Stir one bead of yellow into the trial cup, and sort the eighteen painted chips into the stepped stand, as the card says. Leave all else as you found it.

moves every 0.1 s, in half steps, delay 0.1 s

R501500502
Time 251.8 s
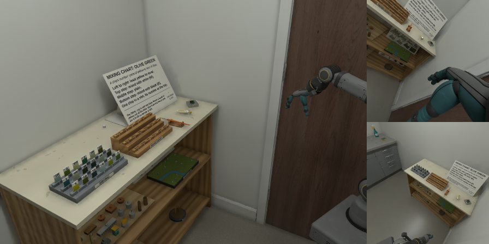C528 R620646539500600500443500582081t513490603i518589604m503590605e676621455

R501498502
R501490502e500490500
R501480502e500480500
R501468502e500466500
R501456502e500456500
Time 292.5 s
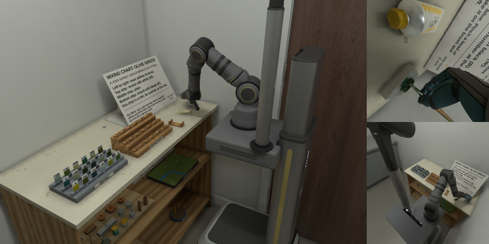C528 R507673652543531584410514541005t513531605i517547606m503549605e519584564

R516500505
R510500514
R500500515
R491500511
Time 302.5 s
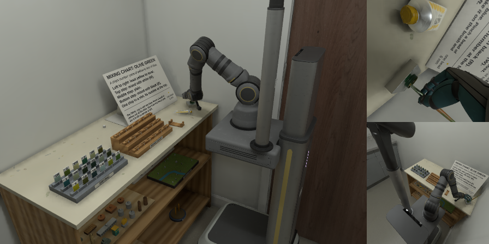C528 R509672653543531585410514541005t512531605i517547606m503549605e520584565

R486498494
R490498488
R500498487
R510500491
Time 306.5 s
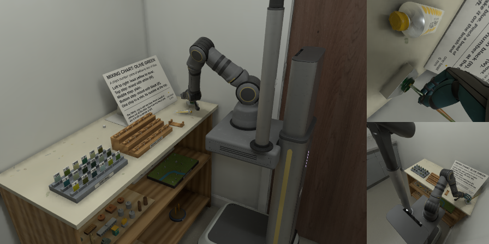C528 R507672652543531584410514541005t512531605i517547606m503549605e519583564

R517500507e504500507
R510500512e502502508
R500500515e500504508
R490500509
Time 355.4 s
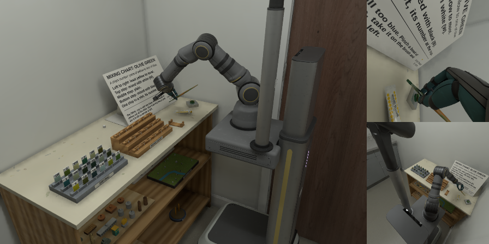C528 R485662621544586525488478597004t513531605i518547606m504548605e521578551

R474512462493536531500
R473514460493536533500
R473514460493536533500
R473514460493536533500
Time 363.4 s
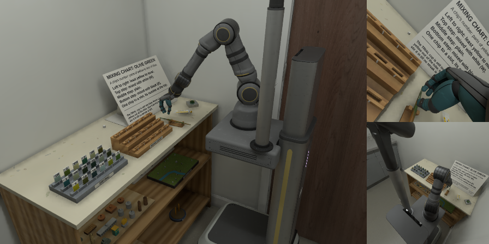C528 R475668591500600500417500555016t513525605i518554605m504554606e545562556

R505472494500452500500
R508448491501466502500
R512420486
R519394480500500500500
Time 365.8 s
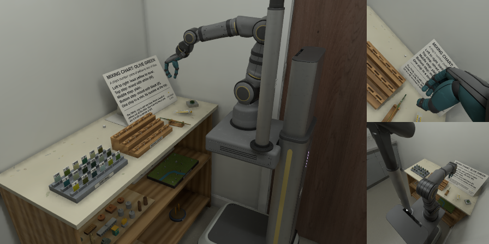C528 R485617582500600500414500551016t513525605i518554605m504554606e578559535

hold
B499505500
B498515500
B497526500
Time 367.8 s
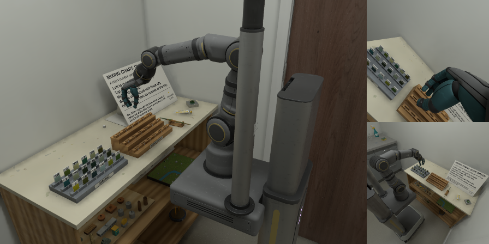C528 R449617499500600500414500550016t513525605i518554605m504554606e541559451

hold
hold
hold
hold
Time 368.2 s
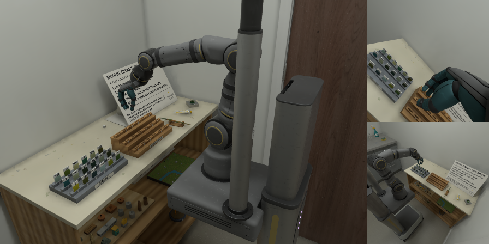C528 R448617497500600500414500550016t513525605i518554605m504554606e541559450

hold
R501504502
R501514502e500516500
R499530502e500530500
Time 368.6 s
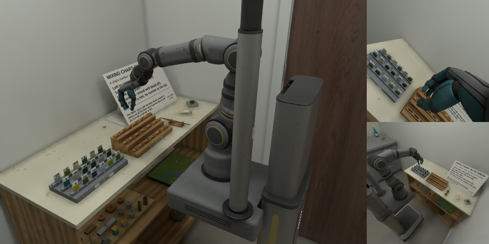C528 R448617497500600500414500550016t513525605i518554605m504554606e541559450

R499544502e500546500
R499556502e500552500
R501564502e498554501
R501564502e500554500
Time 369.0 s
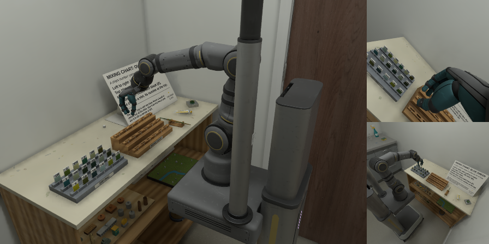C528 R448625497500600500414500550016t513525605i518554605m504554606e541567450

R501560502e500554500
R499556502e500554500
R499556502e500554500
R499554502e500554500
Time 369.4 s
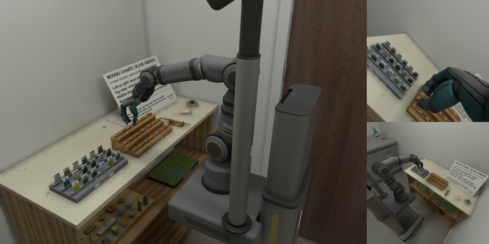C528 R448635497500600500414500550016t513525605i518554605m504554606e541576450

R501554502e500554500
R501552502e500554500
R500552500e500554500
R498554501e500554500
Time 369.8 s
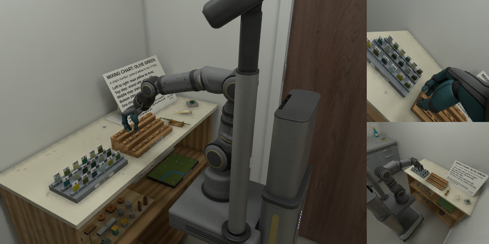C528 R448643497500600500414500550016t513525605i518554605m504554606e541584450

R498554501e500554500
R499554502e500554500
R501552502e500554500
R501552502e500554500
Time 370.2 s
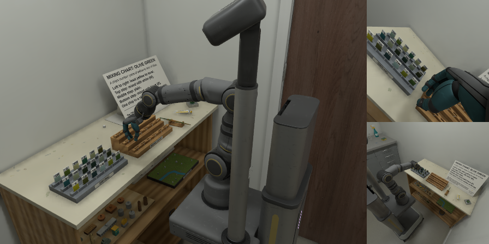C528 R448652497500600500414500550016t513525605i518554605m504554606e541593450

R501552502e500554500
R499552502e500554500
R499546502e502556499
R499534502e502548499
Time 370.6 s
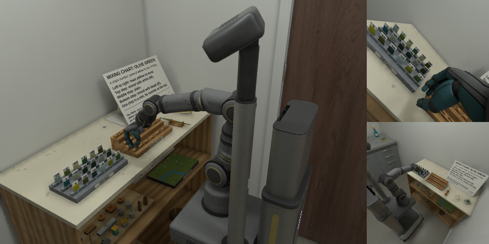C528 R448661497500600500414500550016t513525605i518554605m504554606e541602450

R501520502e502532499
hold
hold
hold
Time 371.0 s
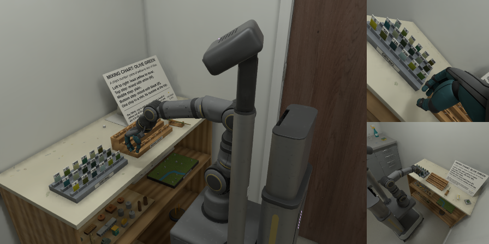C528 R448664497500600500414500550016t513525605i518554605m504554606e541606450

R480498489501500502500
R459496477
R431492458504500505500
R410492446504500507500
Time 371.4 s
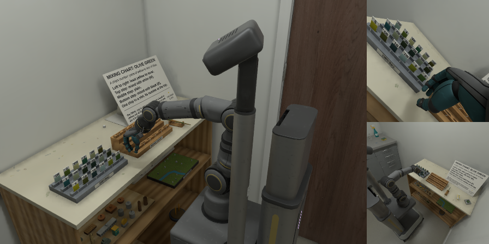C528 R445663495499600501414499550016t513525605i518554605m504554606e538605451

R395490436505500509500
R389488431503502510500
R387488430503502510500
R392488433503500510500
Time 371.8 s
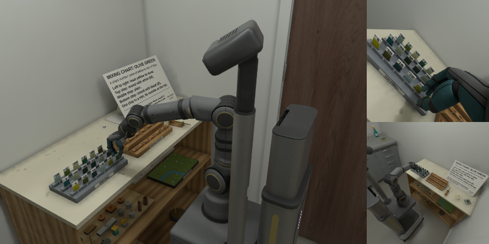C528 R428662485495600503414494551016t513525605i518554605m504554606e529604457

R415500447503500510500
R441512464
R461522476502500506500
R473524485
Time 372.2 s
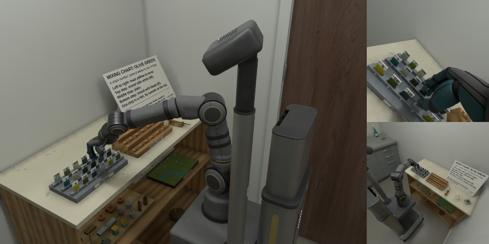C528 R415662476491600505415490551016t513525605i518554605m504554606e519605464

R483518491
R491510497
hold
hold
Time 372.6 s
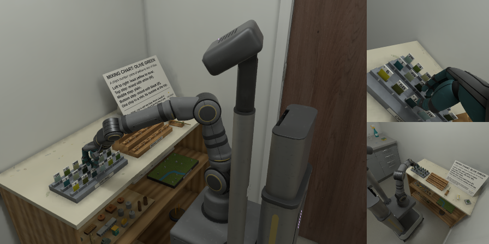C528 R412665475491599506415489551016t513525605i518554605m504554606e517606465

hold
R501520502
R499538502
R499552502
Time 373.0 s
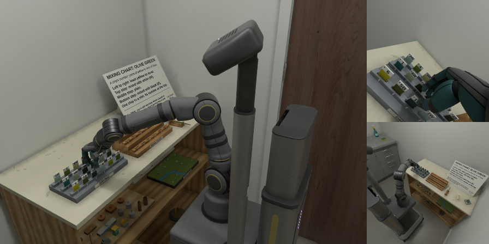C528 R412666475490599506415489551016t513525605i518554605m504554606e516606465

R499550502
R501536502
hold
hold
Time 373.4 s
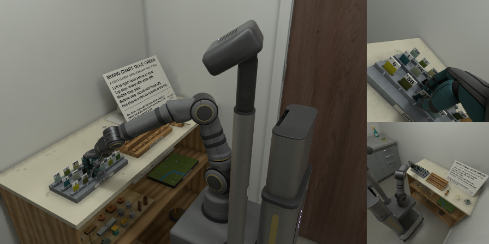C528 R412673475490599506415489551016t513525605i518554605m504554606e515607466

Rt500504500i500497500m500496500
Rt500506500i500495500m500494500
Rt500506500i500494500m500494500
Rt500506500i500494500m500494500
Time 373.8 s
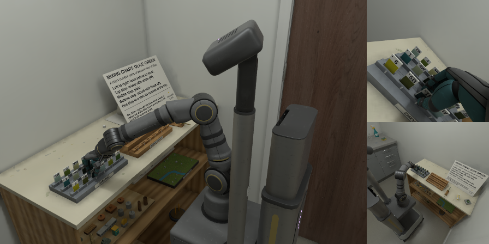C528 R412674475490599506415489551009t513529605i518550606m504550606e515607466

Rt500506500i500494500m500494500
Rt500506500i500494500m500494500
Rt501510496i499493497m500496498
Rt503523489i498486493m500493495
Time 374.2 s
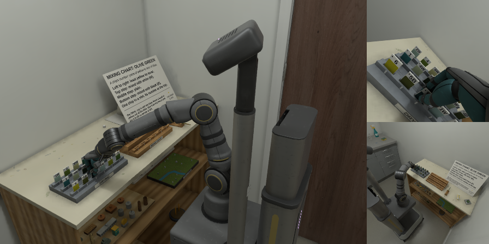C528 R412674475490599506415489551000t513533606i518545606m503544607e515607466

Rt505533479i498479487m501489492
Rt505533479
Rt505533480i501478488m501488493
Rt505532481
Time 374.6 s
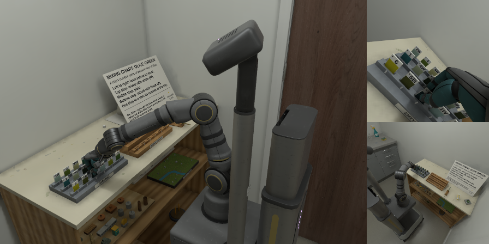C528 R412674475490599506415489551000t513536604i517544605m504545605e515607466

Rm500487493
R501488502
R501470502
R501444502
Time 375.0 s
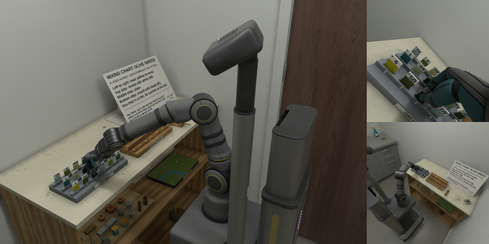C528 R412673475490599505415489551000t513536604i517544605m504544605e515606466

R501418502
R507400510
R517390528
R536406556
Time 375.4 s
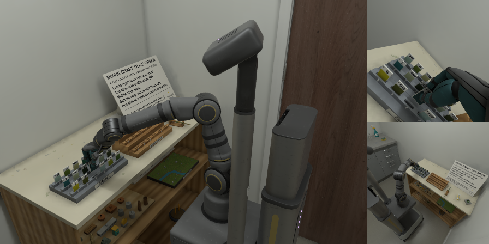C528 R412660476490599506415489551000t513536604i517544605m504544605e519605464

R554442582
R566480601502500501500
R574510611
R575524615
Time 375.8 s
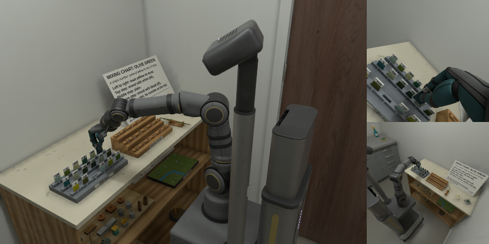C528 R420651488490599506415488551000t513536604i517544605m504544605e527604459

R575530615
R575532615
R575532615
R570532606500500500500
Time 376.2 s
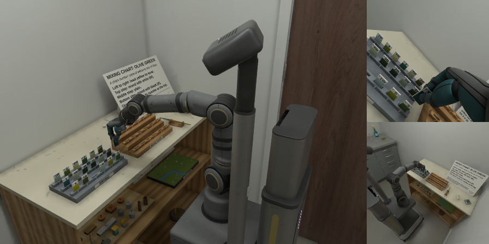C528 R433656506489599506415488551000t513536604i517544605m504544605e531604457

R562530592
R549532573
R538534557
R525530540t503532481i498477487
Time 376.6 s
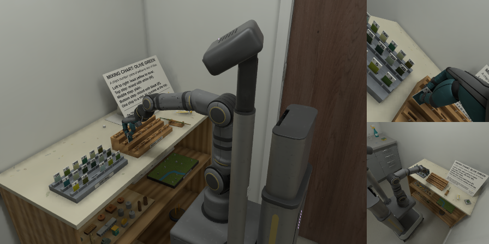C528 R442661521489599506415487551000t513536604i517544605m504544605e531604459

R513520523
hold
hold
hold
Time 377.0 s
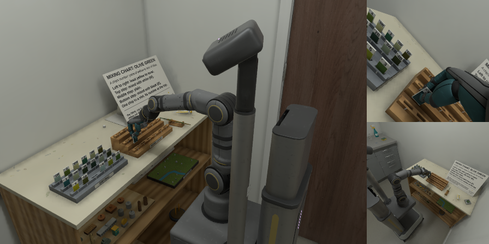C528 R445665524489599506415488551000t513536604i518544605m504544605e531604460

hold
hold
R500498500
hold
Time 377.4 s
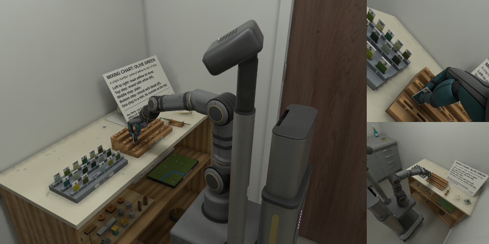C528 R445665524489599506415488551000t513536604i518544605m504544605e531604460

hold
R500500500
hold
hold
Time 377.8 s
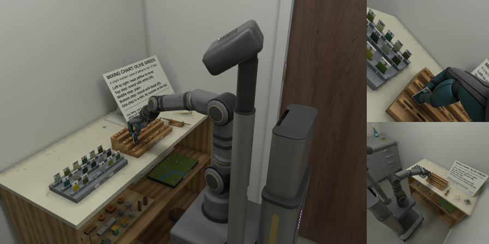C528 R445664524489599506415488551000t513536604i518544605m504544605e531604460

R502516499503498503500
R504530499506496506500
R504534499
R502528499
